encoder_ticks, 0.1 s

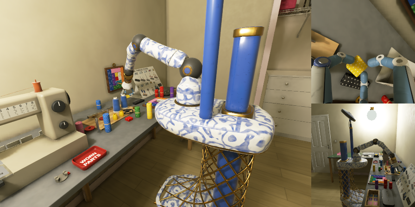R joints -1 60 -28 77 42 23 43, 703 -209 77, 42 -21 -88, -1 -97 23, 36, tips 0 -31 133, 17 10 129, -22 16 132. Torso joints 583. Base. Camera -179 728 437, 50 -80 -34, -86 -51 -4
2042,2734,1730,2926,2531,2310,2537,36,0,-31,133,17,10,129,-22,16,132,583,0,0,2048

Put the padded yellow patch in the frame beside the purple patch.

2091,2652,1783,3017,2526,2281,2436,20,0,-26,131,17,10,130,-19,9,130,583,0,0,2048
